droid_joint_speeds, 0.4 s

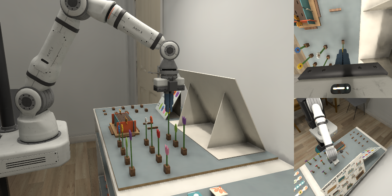R joints 24 25 98 0 58 -109, 545 -221 139, 0 0 -100, 100 -9 0, 1. Torso joints 451. Camera 161 -956 359, 36 91 -21, 93 -37 -1

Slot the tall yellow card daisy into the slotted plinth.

[0.00, -0.07, -0.07, 0.00, 0.14, 0.00, 1.00, 0.000]
